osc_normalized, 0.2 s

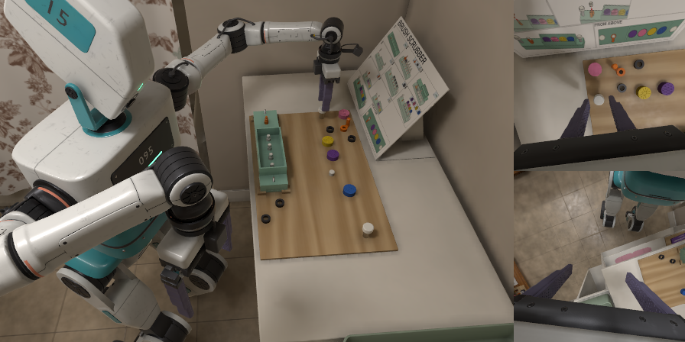R 400 -184 284, 0 0 -100, 0 100 0, 128. L 365 629 76, 0 0 -100, 51 -86 0, 46. Base. Camera 641 -458 926, -30 61 -73, 91 42 -2

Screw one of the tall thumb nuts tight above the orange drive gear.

[0.000, 0.000, 0.000, 0.000, 0.000, 0.000, -1.00, -0.004, 0.008, -0.070, 0.000, 0.000, -0.027, 0.28, 0.000, 0.000, 0.000]
